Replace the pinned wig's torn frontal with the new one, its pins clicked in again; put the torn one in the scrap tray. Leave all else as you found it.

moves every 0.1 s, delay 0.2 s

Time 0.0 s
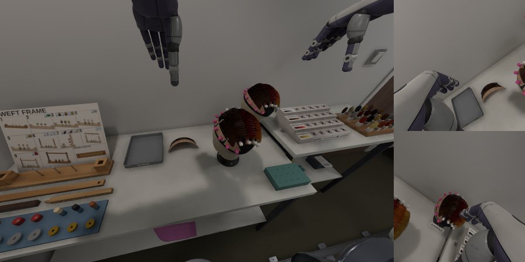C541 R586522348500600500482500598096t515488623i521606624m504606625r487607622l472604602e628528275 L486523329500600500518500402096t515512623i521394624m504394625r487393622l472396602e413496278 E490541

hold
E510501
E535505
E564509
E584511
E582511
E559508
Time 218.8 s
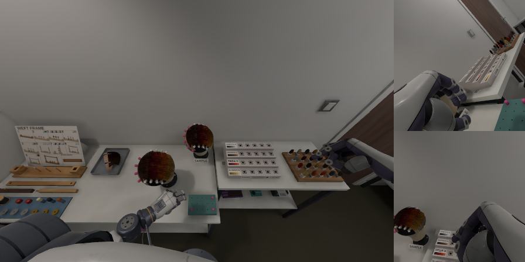C544 R590585308443576532518474595000t521544581i518548625m506544575r490540566l478539559e633550190 L484666305543580541435559452023t515472624i524434625m507434625r490460566l478461559e388614228 E513544

L522513508494502508500e499501570
L531516510492503510500e515510565
L539520513490504512500e529517563
L545525517489505514500
L548528519488505514500
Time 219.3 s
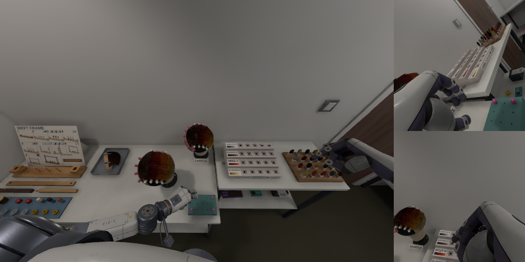C544 R591584308443576532518474595000t521544581i518548625m506544575r490540566l478539559e634550190 L496672309533589530427545449023t515472624i524434625m507434625r490460566l478461559e388615263 E513544

L546531521488505514500
L541532521488505514500
L533531519489504512500
L525530515490503510500
L515530509494502507500
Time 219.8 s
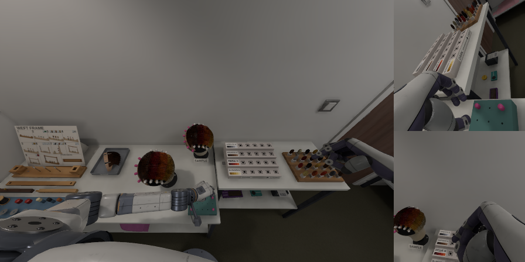C544 R590584308443576532518474595000t521544581i518548625m506544575r490540566l478539559e633550190 L516687317512599510415516449023t515472624i524434625m507434625r490460566l478461559e413620290 E513544

L507527505497501503500
L502522501
L501516500
L500510499500500500500
hold
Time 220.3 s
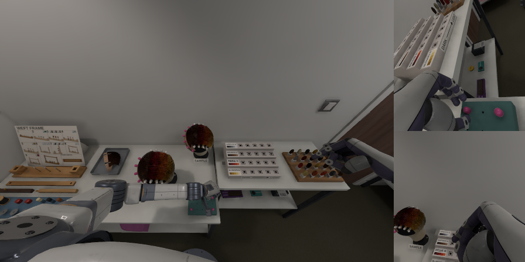C544 R590584308443576532518474595000t521544581i518548625m506544575r490540566l478539559e633550190 L522700320505600502413505450023t515472624i524434625m507434625r490460566l478461559e423622294 E513544

hold
hold
L500500501t500495500i500504500m500505500
L501500501
Li499505500m500505500
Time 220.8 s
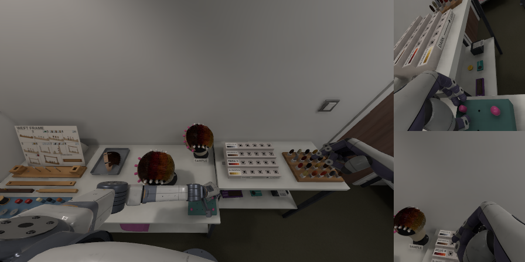C544 R590584308443576532518474595000t521544581i518548625m506544575r490540566l478539559e633550190 L522702320505600502413505450021t515471624i524435625m507435625r490460566l478461559e423623294 E513544

Lt500496500i499505500m500505500
Lt500496500i500505500m500505500
Lt500496500i500505500m500505500
Lt500496500i500505500m500505500
Lt500501500i500505500m499500500
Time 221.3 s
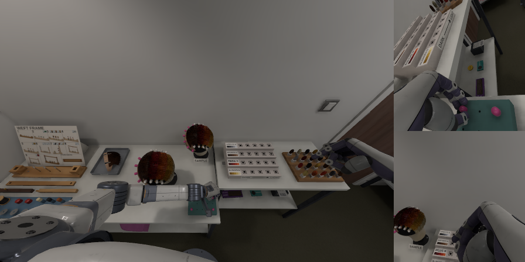C544 R590584308443576532518474595000t521544581i518548625m506544575r490540566l478539559e633550190 L522702320505600502413505450007t515465625i524443625m507443626r490460566l478461559e423623294 E513544

hold
Lt500494498i499501499m500503498r500500499
Lt501491498m500504499r500500497l501500498
Lt501493498
Lt500495499i500502499r500500497l501500497
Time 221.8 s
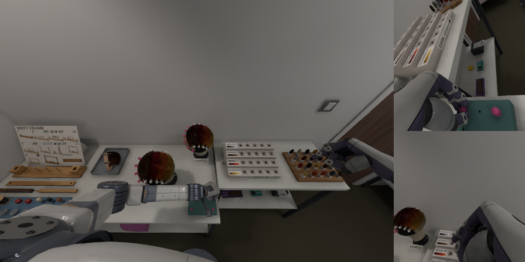C544 R590584308443576532518474595000t521544581i518548625m506544575r490540566l478539559e633550190 L522702320505600502413505450005t515464624i523445625m506444625r490460565l479461559e423623294 E513544

L500499500t500493498i500504499m500505498r500500497
L500496500t500492498l500500498
L500492500r500500497l500500498
L500488500l500499498
L500483500r500499497l501499498e495493507
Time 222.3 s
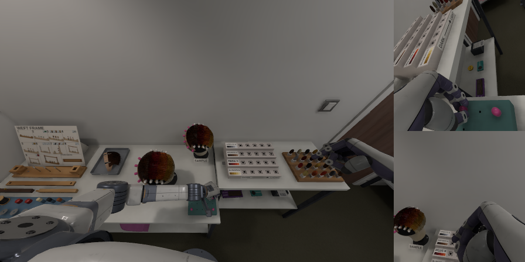C544 R590584308443576532518474595000t521544581i518548625m506544575r490540566l478539559e633550190 L522701320505600502413505450004t516464624i524445625m507445626r490460561l479461555e423622294 E513544

L500476501m499505497l500499498e493490510
L499467504498499499500r500499498l500499498
L498459508495498497500
L495451514491496494500
L493447518488495492500r499499499l500499499
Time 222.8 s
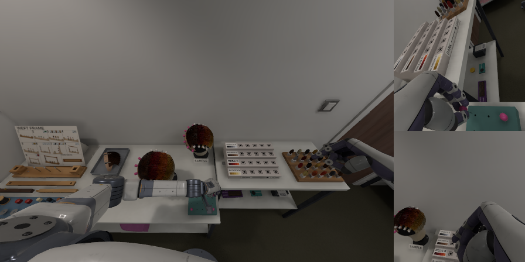C544 R590585308443576532518474595000t521544581i518548625m506544575r490540566l478539559e633550190 L522688322506600500414505449004t516464624i524445625m506445625r490459557l479459552e419617299 E513544

L489446521486494491500
L487446523486494491500t500490497i499504498m500505498r500499499
L483447524486494491500t500489496m500506498r500499499e475463517
L481448525485494491500t500490497m500505498
L477451525485494491500t500490496m500506497
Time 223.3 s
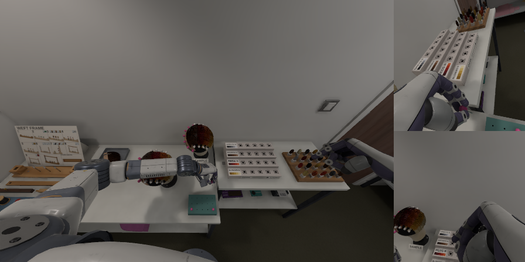C544 R590584308443576532518474595000t521544581i518548625m506544575r490540566l478539559e633550190 L517662331521596480420505440003t516463624i524445625m506445625r490458556l478458551e408602307 E513544

L474452526484493490500t500489497i498505499m500507497
L470456526484493490500
L466458527484493490500t500493498i499503499m500505498
L463461527485494490500
L459465527485494491500
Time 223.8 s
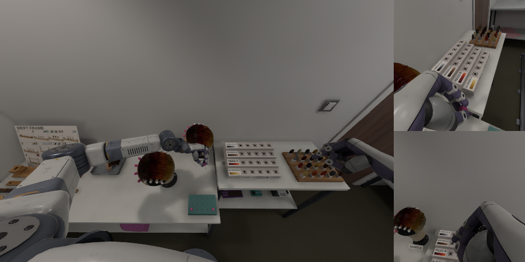C544 R590584308443576532518474595000t521544581i518548625m506544575r490540566l478539559e633550190 L504639343539584461428501431003t516463625i523445626m506445626r490457556l478458551e395588308 E513544

L456470526485494491500
L453474525485494491500
L450479524486494491500
L447484522487494492500
L445489521488495493500e488493489
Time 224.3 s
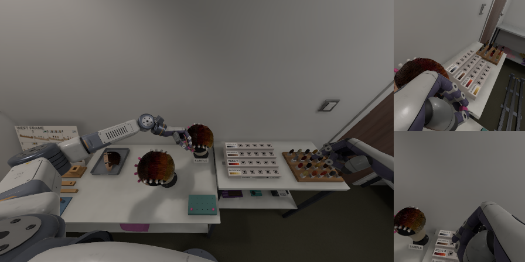C544 R590584308443576532518474595000t521544581i518548625m506544575r490540566l478539559e633550190 L483624355555566448435494424004t516464624i524445625m507445626r490457556l478458551e386583302 E513544

L444494519490496494500e491494492
L442499518493497495500e493495494
L443504516
L443508514
L444512511499500500500
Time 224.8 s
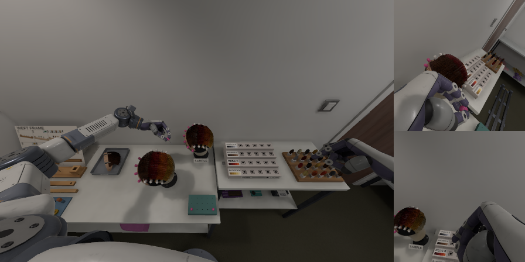C544 R590584308443576532518474595000t521544581i518548625m506544575r490540566l478539559e633550190 L456621364564552443439489421004t516464624i524445625m507445626r490457556l478458551e381581298 E513544

L446517509t500491497m499506497
L448520507t500490497i499504499
L453523504t500489497m499507497
L459524500t500489496i499505498
L469525496t500490497m500506497
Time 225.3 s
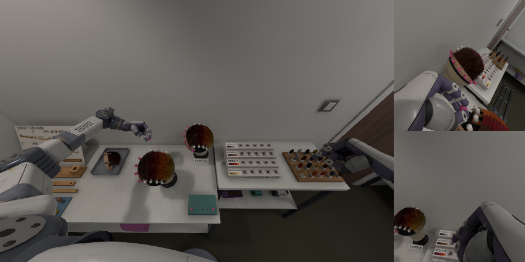C544 R590584308443576532518474595000t521544581i518548625m506544575r490540566l478539559e633550190 L430629368564552443440488421003t516463624i524445626m506445625r490457556l478458551e383584299 E513544

L480524493t499492497i499504498
L492521490t499493498i499503499m500505498e500504498
L502514489
L506508492
L504503496
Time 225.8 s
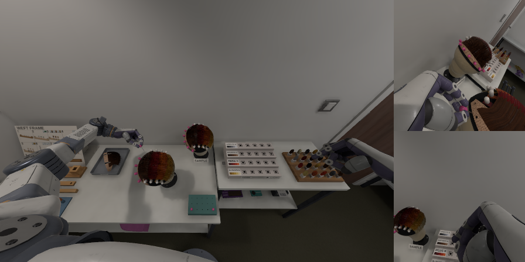C544 R590584308443576532518474595000t521544581i518548625m506544575r490540566l478539559e633550190 L421639365564552443439488421004t515464624i524445625m506445626r490457556l478458551e385587299 E513544

hold
hold
hold
L501501499
L502502498501500500500
L502502497
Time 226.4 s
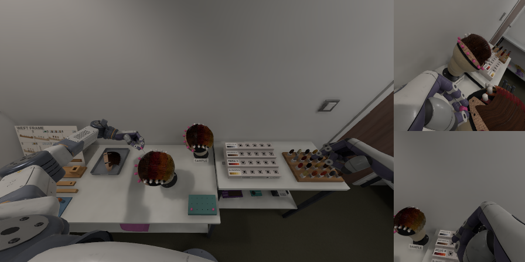C544 R590584308443576532518474595000t521544581i518548625m506544575r490540566l478539559e633550190 L423640364564552443439488421004t515464625i524445625m506445626r490457556l478458551e384587297 E513544

L502502497
hold
L501501499
L501501499
L502501498
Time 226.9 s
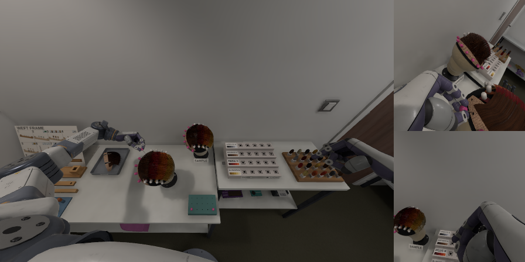C544 R590584308443576532518474595000t521544581i518548625m506544575r490540566l478539559e633550190 L423641363564552443439489421004t515464625i524445625m506445626r490457556l478458551e383587296 E513544

hold
L501501499
L501502499
L502502498
L503502497
